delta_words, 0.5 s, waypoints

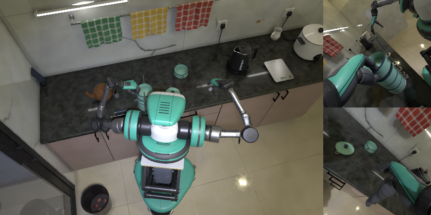R 345 1473 1035, -1 100 0, -32 -1 95, 96, tips 15 -12 123, 21 106 124, 4 106 125, -13 107 122, -28 104 102. L -184 1487 1020, 29 96 5, -93 29 -22, 0, tips 15 -41 124, 21 -52 125, 7 -51 125, -10 -43 56, -22 -42 51. Base. Camera 2518, -1 85 52, 100 1 0

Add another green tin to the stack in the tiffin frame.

R right 0 L down 3 near 1 tipaway 0t501470484i498519491m498515491r500500500l500500500 B500500500
